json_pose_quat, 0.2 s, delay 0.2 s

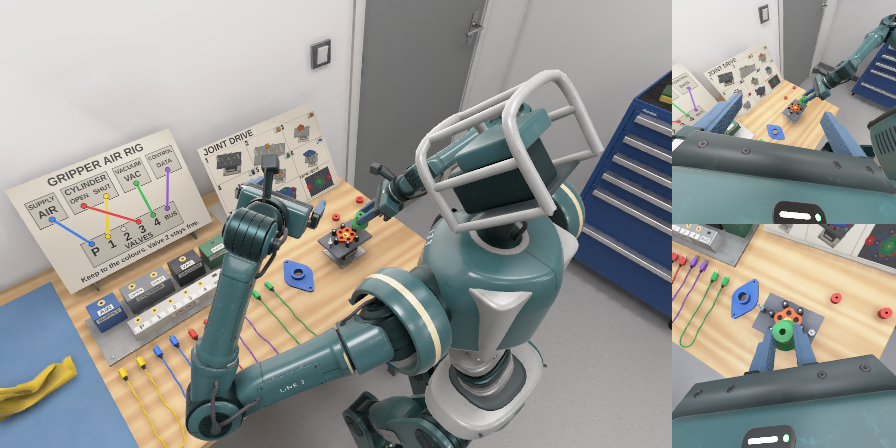R 424 -65 964, 48 41 -78, 65 -76 0, 25. L 317 238 1285, 57 -69 -43, -81 -54 -21, 110. Base. Camera -188 565 1818, 53 -46 -71, -64 -77 2
{"right": {"position": [0.424, -0.065, 0.964], "rotation": [0.116, -0.885, -0.325, -0.313], "gripper": 0.025}, "left": {"position": [0.317, 0.238, 1.285], "rotation": [0.170, 0.719, -0.447, 0.504], "gripper": 0.110}, "base": [0.000, 0.000, 0.000]}

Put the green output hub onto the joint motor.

{"right": {"position": [0.443, -0.048, 0.954], "gripper": 0.000}}
